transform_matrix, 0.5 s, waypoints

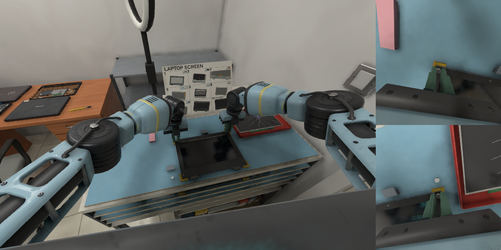R 583 -295 40, 1 0 -100, 8 -100 0, 11. L 558 -16 36, 0 1 -100, 8 -100 -1, 11. Base. Head -8 45. Camera 101 -11 589, 70 -10 -71, -14 -99 0
right matrix: 0.997 0.082 0.010 0.583 0.082 -0.997 -0.001 -0.295 0.010 0.002 -1.000 0.040; gripper: 0.011
left matrix: 0.997 0.080 0.003 0.558 0.080 -0.997 0.005 -0.016 0.003 -0.005 -1.000 0.036; gripper: 0.011
base: 0.000 0.000 0.000
head: -0.140 0.784

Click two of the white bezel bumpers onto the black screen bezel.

right matrix: 0.997 0.082 0.007 0.584 0.082 -0.997 -0.001 -0.296 0.007 0.002 -1.000 0.038; gripper: 0.000
left matrix: 0.997 0.080 -0.001 0.558 0.080 -0.997 0.007 -0.016 0.000 -0.007 -1.000 0.034; gripper: 0.000
head: -0.143 0.785
